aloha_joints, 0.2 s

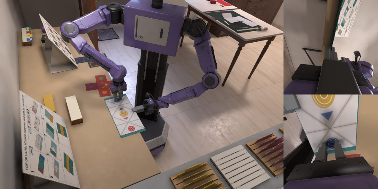R joints 80 40 58 121 40 74 30, 327 -120 814, 1 0 -100, 65 -76 1, 26. L joints 38 36 67 91 -115 63 37, 379 6 801, 66 -75 0, 0 0 100, 1. Torso joints 827. Base. Camera 1204 221 1726, -72 -16 -68, -29 95 8
[0.671, 0.636, 1.178, 1.587, -2.002, 1.108, 0.646, 0.01, 1.405, 0.690, 1.015, 2.116, 0.699, 1.296, 0.516, 0.28, 0.827, 0.000, 0.000, 0.000]

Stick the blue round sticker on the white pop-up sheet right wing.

[0.671, 0.636, 1.177, 1.587, -2.003, 1.108, 0.648, 0.00, 1.428, 0.702, 1.022, 2.142, 0.717, 1.310, 0.508, 0.27, 0.827, 0.000, 0.000, 0.000]
